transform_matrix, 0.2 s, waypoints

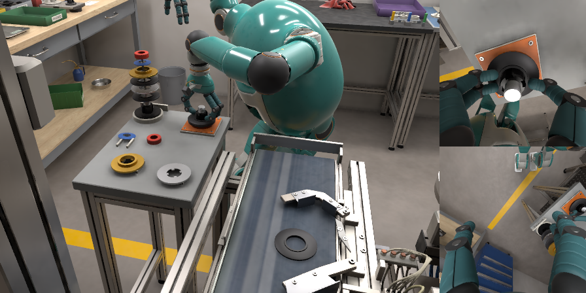R 317 -194 272, 0 0 -100, 0 100 0, 126, tips 0 -75 146, 12 74 147, -12 74 147. L 376 129 35, -1 1 -100, 47 -89 -1, 44, tips 0 32 130, 12 -29 131, -12 -30 131. Base. Camera 831 1094 597, -40 -75 -53, -88 47 0
right matrix: -1.000 0.001 0.001 0.317 0.001 1.000 0.001 -0.194 -0.001 0.001 -1.000 0.272; gripper: 0.126; thumb: 0.000 -0.075 0.146; index: 0.012 0.074 0.147; middle: -0.012 0.074 0.147
left matrix: 0.885 0.465 -0.013 0.376 0.465 -0.885 0.007 0.129 -0.008 -0.012 -1.000 0.035; gripper: 0.044; thumb: 0.000 0.032 0.130; index: 0.012 -0.029 0.131; middle: -0.012 -0.030 0.131
base: 0.000 0.000 0.000

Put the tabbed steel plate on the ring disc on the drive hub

left matrix: 0.885 0.465 -0.012 0.378 0.466 -0.885 0.007 0.131 -0.008 -0.012 -1.000 0.057; gripper: 0.067; thumb: 0.000 0.044 0.141; index: 0.012 -0.045 0.144; middle: -0.012 -0.046 0.145
